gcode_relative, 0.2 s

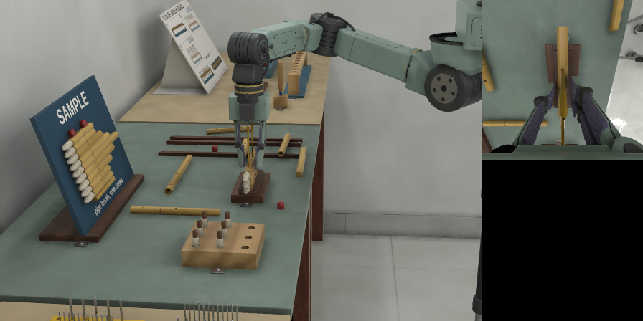R 678 148 898, 0 1 -100, -100 0 0, 26. Base. Camera 453 1819 1460, 14 -94 -32, -99 -14 -2

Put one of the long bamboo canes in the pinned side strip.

G91 G1 X-0.2 Y0.0 Z12.7 A0.0 B0.0 C0.0 S32.5
